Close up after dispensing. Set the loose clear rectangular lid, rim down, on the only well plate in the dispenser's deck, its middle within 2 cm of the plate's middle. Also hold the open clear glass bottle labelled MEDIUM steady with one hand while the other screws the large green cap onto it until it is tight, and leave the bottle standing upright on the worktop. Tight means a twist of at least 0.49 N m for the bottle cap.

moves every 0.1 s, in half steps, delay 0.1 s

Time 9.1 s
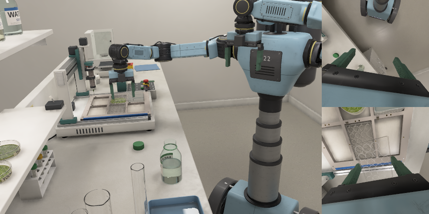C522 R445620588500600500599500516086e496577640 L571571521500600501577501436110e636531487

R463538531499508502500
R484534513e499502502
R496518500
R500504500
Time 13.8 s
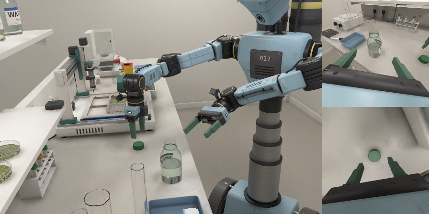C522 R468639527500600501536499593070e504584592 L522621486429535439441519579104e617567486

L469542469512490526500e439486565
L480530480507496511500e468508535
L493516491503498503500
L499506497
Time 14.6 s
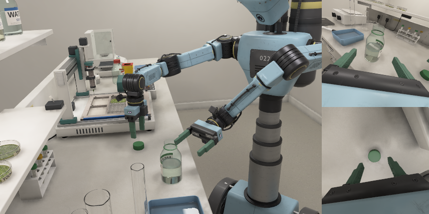C522 R468639527500600501536499593070e504583592 L515631480428526436434500575104e604563500

R497556497 L459524457501500498500e483536517
R497558497 L449524449
R499548497 L445524447
R500536500 L447522453
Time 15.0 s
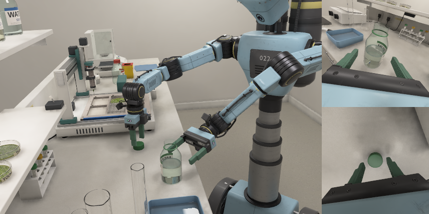C522 R467649527500600500536500593063e506588590 L506635471428526436434500575096e602571502

R500518500 L459514466
L472508477
L487504489e501530509
hold
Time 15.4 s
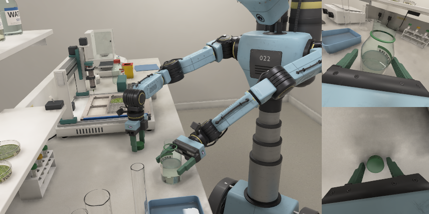C522 R467654526500600500536500593063e507590589 L497639462428526436434500575096e599584508

hold
R500502500500500500460 L500502500500500500460
R500500500498500499460 L500500500500500500460
R500500500500500500460 L500500500500500500460
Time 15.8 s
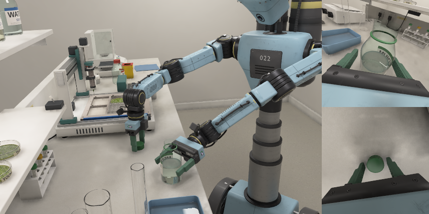C522 R467654526500600500536500593062e507590589 L497639462428526436434500575094e599586508

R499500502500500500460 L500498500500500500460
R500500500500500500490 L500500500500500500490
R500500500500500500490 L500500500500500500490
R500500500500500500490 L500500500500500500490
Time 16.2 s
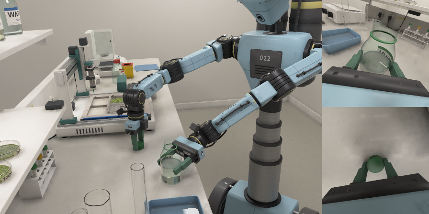C522 R467654527500600500536500593045e506590590 L497639462428526436434500575069e599586508

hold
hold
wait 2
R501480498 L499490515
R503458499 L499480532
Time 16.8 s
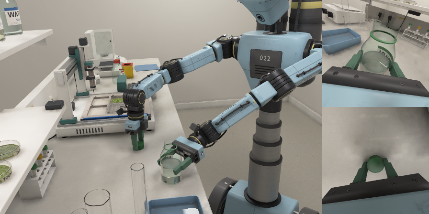C522 R467654527500600500536500593045e506590590 L497639462428526436434500575069e599586508

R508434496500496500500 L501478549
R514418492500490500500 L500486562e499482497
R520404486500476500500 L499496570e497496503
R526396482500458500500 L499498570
